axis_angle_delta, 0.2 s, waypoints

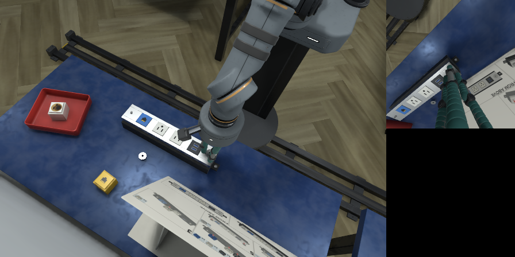R 606 -5 75, 1 0 -100, -3 100 0, 22. Camera 916 53 751, -46 -18 -87, -49 87 8

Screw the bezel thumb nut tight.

position: 0.0 0.0 0.0; rotation: -0.02 0.00 1.00 30.7; gripper: 3.0
